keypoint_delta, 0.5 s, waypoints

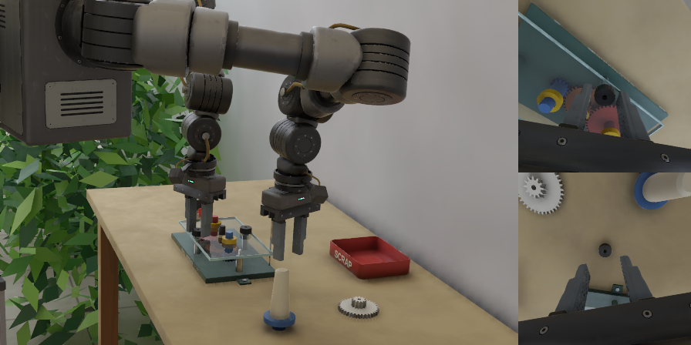R 79 526 1399, 0 100 1, -72 0 -69, 40. L -99 560 1595, 0 100 0, -73 0 68, 33. Base. Camera 627, 1 26 97, 100 -5 0

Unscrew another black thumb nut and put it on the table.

R500500500 L500500499527501481472501520 B500500500
